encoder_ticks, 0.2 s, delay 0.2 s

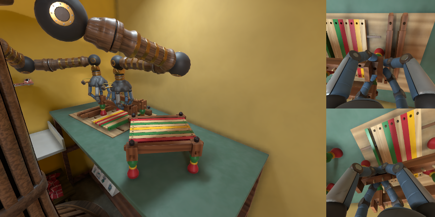R joints 44 73 -102 121 67 -91 70, 548 -128 137, 3 -5 -100, 99 15 2, 18, tips 0 -21 176, 12 -15 171, -6 17 174, -19 10 175. L joints 43 63 -90 106 68 -94 1, 625 112 129, -4 -9 -100, -48 87 -6, 33, tips 0 21 172, 33 8 176, -6 -32 176, -20 1 173. Torso joints 387. Base. Camera -312 -667 517, 89 27 -37, 31 -95 3
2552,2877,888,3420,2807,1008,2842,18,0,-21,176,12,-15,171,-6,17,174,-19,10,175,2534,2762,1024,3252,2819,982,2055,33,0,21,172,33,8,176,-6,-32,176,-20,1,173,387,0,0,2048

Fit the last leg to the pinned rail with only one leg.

2538,2875,894,3411,2808,1006,2846,3,2,1,163,-14,-1,152,-3,-16,149,12,-1,155,2534,2761,1024,3252,2821,984,2052,18,0,19,172,-4,-12,150,13,5,150,-15,-4,171,387,0,0,2048
